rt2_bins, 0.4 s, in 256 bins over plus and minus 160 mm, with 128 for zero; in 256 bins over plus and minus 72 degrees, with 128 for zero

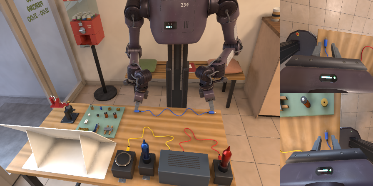R 317 -217 52, 1 -28 -96, -100 -5 0, 34. L 295 195 53, 7 27 -96, 100 4 9, 34. Base. Camera 1110 28 772, -77 -21 -61, -19 98 -11

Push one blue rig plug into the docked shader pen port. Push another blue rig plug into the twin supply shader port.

0 128 127 101 129 128 128 177 129 127 99 128 136 128 177 128 128 128
